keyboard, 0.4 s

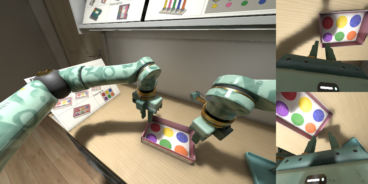R 229 324 192, 12 99 12, 89 -16 42, 41. L 39 317 277, 6 100 -1, 75 -5 -66, 24. Base. Camera 1238, 0 55 83, 100 0 0

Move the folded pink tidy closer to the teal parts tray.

R> d11 r13 s19 k3 e23 j7 x17 L> a22 r8 w1 i1 e3 j2
